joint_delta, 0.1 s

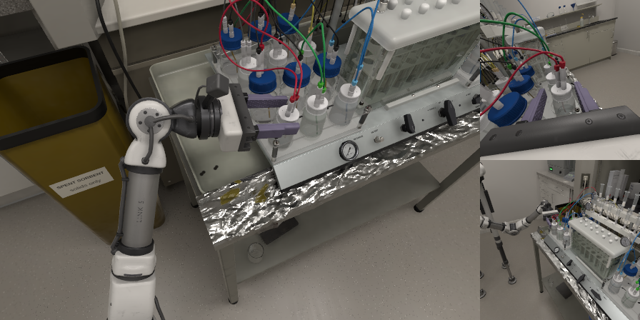R joints -98 51 31 91 -97 -79 43, 589 495 908, 96 -20 -19, -20 -98 0, 54. Torso joints 455. Camera 378 208 1283, 22 52 -83, 91 -41 -1

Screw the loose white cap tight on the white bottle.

R458463551651706585303500
